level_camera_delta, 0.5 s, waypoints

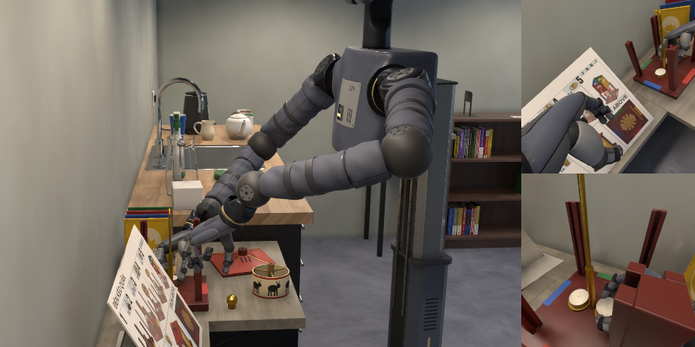R -229 684 1668, 4 81 -59, -97 -11 -22, 29, tips 15 24 124, 23 64 125, 6 71 126, -10 42 60, -21 41 54. L -99 531 1352, 3 99 13, 97 0 -26, 44, tips 15 -17 124, 23 -76 126, 6 -77 126, -10 -40 66, -22 -39 59. Base. Camera 735, 0 23 97, 100 -1 0

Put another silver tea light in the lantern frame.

R500506500500500500485t499504499i500500500m500494498r500501497l500501497 L500500500500500500499t500500500i500500500m500500500r500499499l500500500 B500500500
